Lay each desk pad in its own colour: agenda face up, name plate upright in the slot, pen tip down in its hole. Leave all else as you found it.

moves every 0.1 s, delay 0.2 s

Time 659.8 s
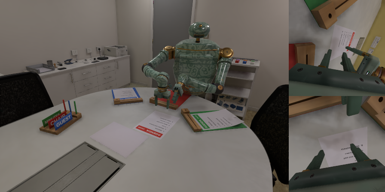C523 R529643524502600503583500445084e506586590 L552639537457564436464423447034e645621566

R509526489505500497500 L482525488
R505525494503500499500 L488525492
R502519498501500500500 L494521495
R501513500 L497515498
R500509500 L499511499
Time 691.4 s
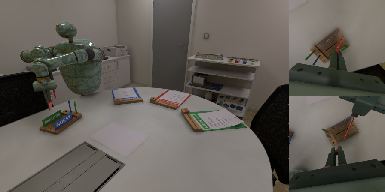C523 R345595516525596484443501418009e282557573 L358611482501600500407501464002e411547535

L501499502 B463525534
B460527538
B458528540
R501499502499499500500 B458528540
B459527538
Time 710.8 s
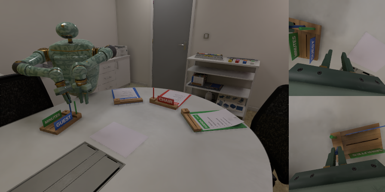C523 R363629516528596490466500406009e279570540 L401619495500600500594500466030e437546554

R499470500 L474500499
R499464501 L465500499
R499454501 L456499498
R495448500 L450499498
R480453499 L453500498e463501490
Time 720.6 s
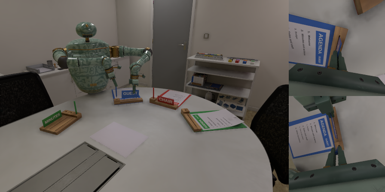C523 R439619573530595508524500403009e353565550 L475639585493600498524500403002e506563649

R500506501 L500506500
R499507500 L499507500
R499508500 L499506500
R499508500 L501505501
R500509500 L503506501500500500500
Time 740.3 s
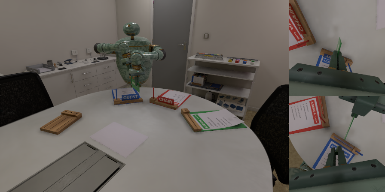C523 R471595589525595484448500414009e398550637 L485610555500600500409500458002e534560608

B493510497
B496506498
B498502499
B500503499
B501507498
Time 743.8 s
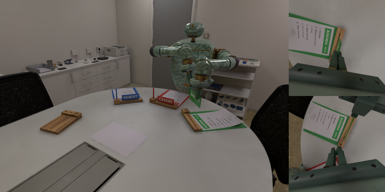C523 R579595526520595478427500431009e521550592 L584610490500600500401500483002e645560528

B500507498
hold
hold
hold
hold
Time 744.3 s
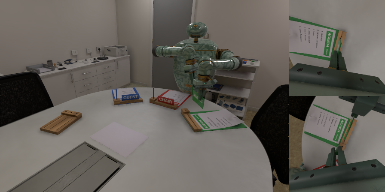C523 R581595524520595478427500432009e524550591 L586610488500600500401501484002e647560526

hold
R498506502 L497507501501500500500
R495514503 L494518502502501500500
R492525503500501500500 L490531503502501501500
R490533504 L487539503503501501500
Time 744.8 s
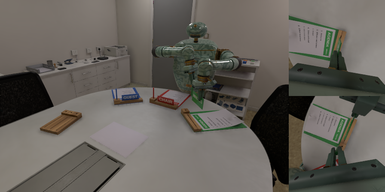C523 R580598525520595478427500432009e523552591 L584614489501600502401501485002e645562526

R491534504500501500500 L488541504503501501500
R493531503 L490538503502501501500
R497525502 L495530502
R499518502 L498522501
R500509501 L500511500500500500500
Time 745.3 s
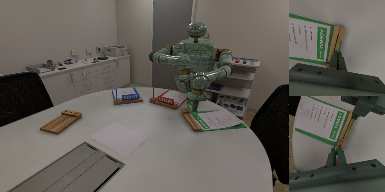C523 R576616526520596478426500433009e519563593 L579635490499600507401500486002e637574530

hold
R501499501 L500499501
hold
R500500501 L501500501
R496501500 L504501500
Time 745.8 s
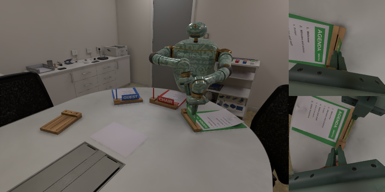C523 R576618526520596478426500433009e518564593 L579638490499600507401500486002e636575530

R492503499501500501500 L507503499
R494504499 L506504500
R498504499 L502505501
R500504500 L500505501
R501506501 L500505500500501500500
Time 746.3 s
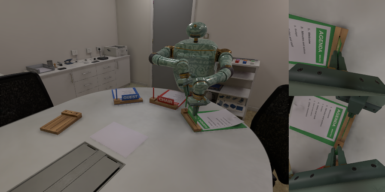C523 R573620526519596479426500433009e518565593 L581640490499600507401500486002e638576530

R501507501 L500506500
R501508501 L500507500
R500508501 L501505499
R500508500 L501503498
R500509500 L500504499496500499500
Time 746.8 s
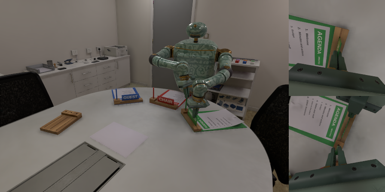C523 R574624526519596479426500433009e518568593 L581644490499600507401500487002e637578531

R500509501 L500505502493500499500
R500505501 L501502502495500500500
hold
L500499501
hold
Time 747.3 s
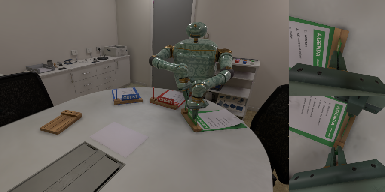C523 R573628526519596479426500433009e518570593 L581645490500600500401500487002e640579530

R500500501 L500500501
R500503501 L500502501
R500507501 L500505501
R500509501
R501508501
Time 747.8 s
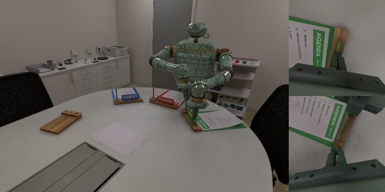C523 R573629526519596478426500433009e519571593 L581646490500600501401500487002e639580530

R500505501
R500503501500500500521 L500502500498500500528
hold
hold
hold
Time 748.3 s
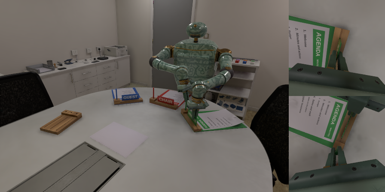C523 R573632526519596478426499433030e519573593 L581647490500600501401500487030e640580530

R501497501 L501497501
R500491501 L501490501e503492497
R500483501 L500481500e503487496
R499471502 L500467500e504482495
R497462505 L501457502
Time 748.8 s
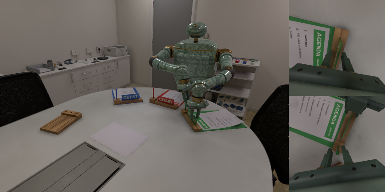C523 R573628526519596478426500433030e518571593 L581643490499600500401499487030e641577529

R490459516 L506450503501503499500
R481461527 L514452505501508499510
R473466536 L530471510501518499500
R470472541 L546495515502527498500
R473478539 L554509517503531497500
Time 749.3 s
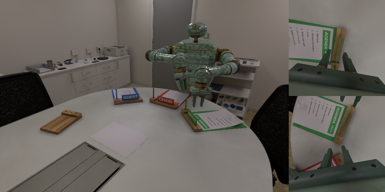C523 R566608537519596478426499433030e507558601 L588621492501600500400501501040e652566525

R476483534 L555513517504532497500
R482487525 L555514517504532498500
R489491517 L555514517503532498500
R495495509 L555514517503532497500
L555514517503532497500e547504515
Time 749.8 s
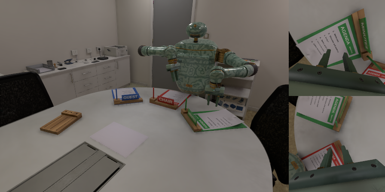C523 R555599553519596478426499433030e494552615 L617627501505600503418503557040e681572527

L555515517503532497500
L555515517503532497500
L550512515503529498500
R500500501 L543510513503525498500
L532508510502518498500
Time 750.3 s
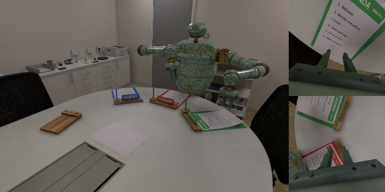C523 R555599553519596479426500433030e494552616 L646634509511599503464502593040e706574537

L521505506501512498500
L510502503501506499500
L503500501
L500500501500500500500
L500500501
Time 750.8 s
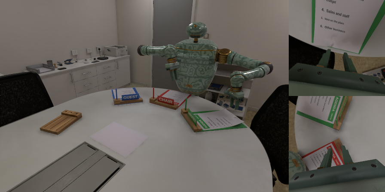C523 R554599553519596479426500433030e494552616 L656637512514599503483500599040e713573542

hold
L501501500500500500496
L502508497500500501500
L503517493500500503500
L505526489499500504500
L506531489498500504500
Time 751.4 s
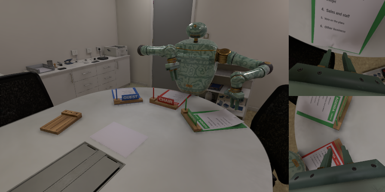C523 R554599553519596479426500433030e494552616 L657639511512599503483500599036e713575543

L505529492499500503500
L504523496499500502500
L503518499
L502515500
L501512500
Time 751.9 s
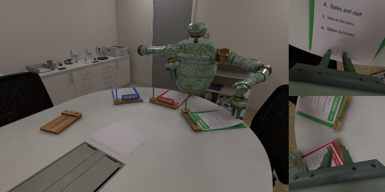C523 R554599553519596479426500433030e494552616 L659654507507600501483500599036e713579544

L501508501
L500505501
hold
hold
hold
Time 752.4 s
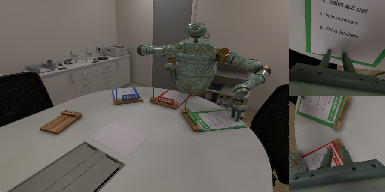C523 R554599554519596479426500433030e494552616 L659658507507600501483500599036e713580544

L501504501500500500505
L501503501500499500510
L500503502
L500503503500500499506
hold
hold
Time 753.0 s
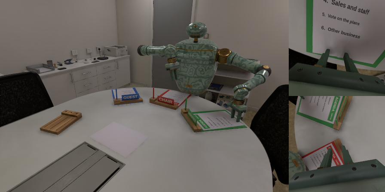C523 R554599554519596479426500433030e494552616 L660658507506600502482500598051e713580544

hold
L500499503
L500494503
L500488501
L500483500
L500479500
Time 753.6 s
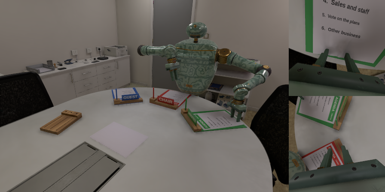C523 R554599553519596479426500433030e494552616 L660656507507600502483499598052e714579544

L500476500
L500478500
L500483501
L500491501
hold
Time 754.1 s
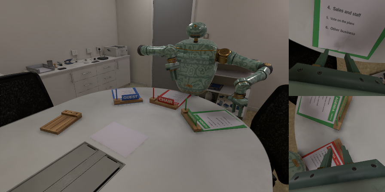C523 R554599553519596479426500433030e494552616 L660645507507600501483500599052e715575545

hold
L500499500
hold
L500496503
L499490507
L497481514
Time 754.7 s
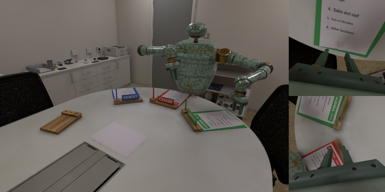C523 R554599553519596479426500433030e494552616 L660643507507600502483500598052e716575545

L496472521
L496466525500500500500
L496464525
L496468522
L497477517
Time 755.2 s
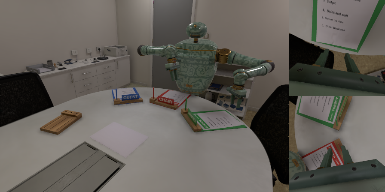C523 R554599553519596479426500433030e494552616 L658630517507600501483500599052e720569548

L498487510
L500494504
L500498501
hold
hold
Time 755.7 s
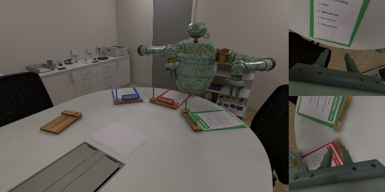C523 R554599553519596479426500433030e494552616 L657621523507600501483500599052e720567548

hold
hold
hold
hold
hold
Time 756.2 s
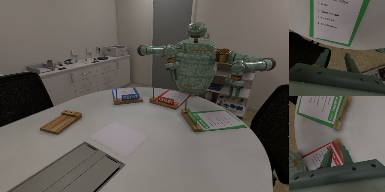C523 R554599553519596479426500433030e494552616 L657621523507600501483500599052e720567548

hold
hold
hold
hold
hold
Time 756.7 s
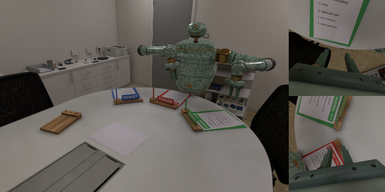C523 R554599553519596479426500433030e494552616 L657621523507600501483500599052e720567548

done
